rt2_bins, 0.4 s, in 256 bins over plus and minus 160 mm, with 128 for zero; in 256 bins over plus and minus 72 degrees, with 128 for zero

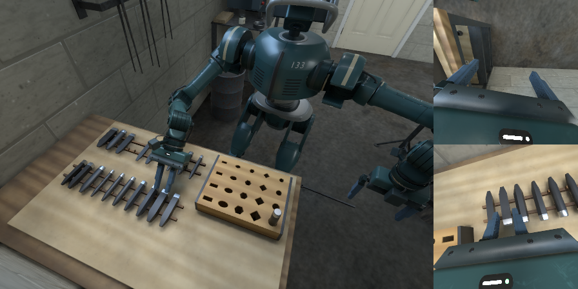R 637 -134 78, 69 13 -71, 19 -98 0, 28. L 379 420 114, 0 0 -100, 0 100 0, 110. Base. Camera 852 190 664, -58 -35 -74, -53 85 1

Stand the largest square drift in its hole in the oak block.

0 130 129 110 129 128 128 191 128 128 128 128 128 128 0 128 128 128
